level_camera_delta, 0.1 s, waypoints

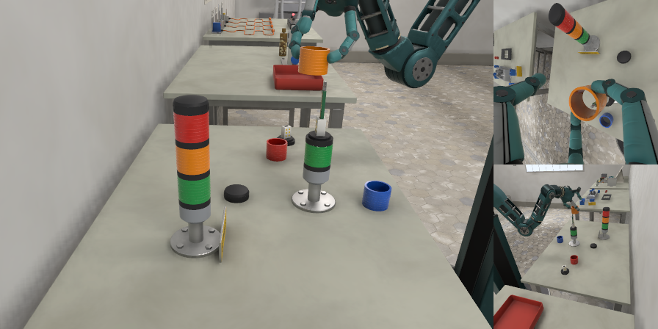R 117 114 728, -33 75 -57, 36 66 66, 71, tips 0 -59 152, 31 18 153, -31 18 153. Base. Camera 424, 1 42 91, 100 -2 0

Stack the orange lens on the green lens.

R520501494501494499485t500500500i488493496m512493496 B499500500
